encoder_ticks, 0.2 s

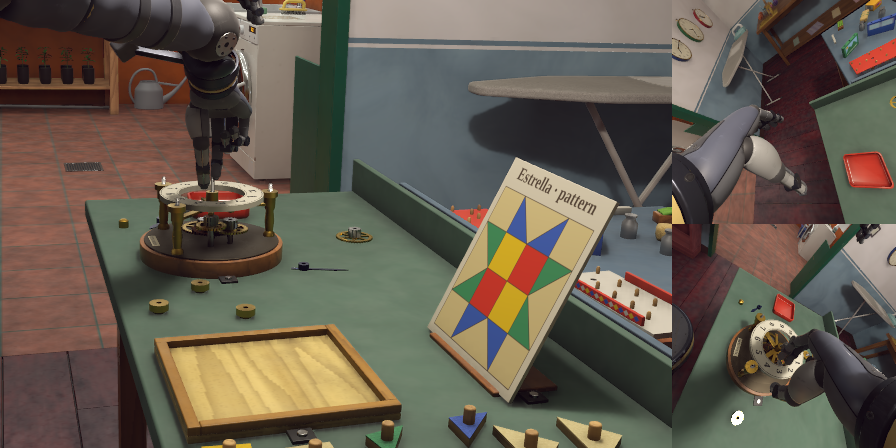R joints 42 91 -54 113 112 -49 -46, 422 -368 937, 1 -1 -100, 56 83 0, 38, tips 15 20 124, 24 73 125, 6 73 125, -10 40 66, -21 39 59. L joints 84 6 -61 78 43 -98 57, 631 -25 1109, 0 0 -100, -100 0 0, 96, tips 15 12 123, 21 -106 124, 4 -106 125, -13 -107 122, -28 -104 102. Torso joints 695. Base. Camera -137 -1465 1230, 55 79 -28, 83 -56 5
2521,3087,1435,3329,3319,1492,1526,38,15,20,124,24,73,125,6,73,125,-10,40,66,-21,39,59,3006,2114,1354,2930,2537,930,2695,96,15,12,123,21,-106,124,4,-106,125,-13,-107,122,-28,-104,102,695,0,0,2048

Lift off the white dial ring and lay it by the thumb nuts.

2523,3042,1441,3299,3311,1456,1499,37,15,20,124,24,74,125,6,73,125,-10,40,65,-21,39,59,3006,2114,1354,2932,2537,929,2695,96,15,12,123,21,-106,124,4,-106,125,-13,-107,122,-28,-104,102,695,0,0,2048
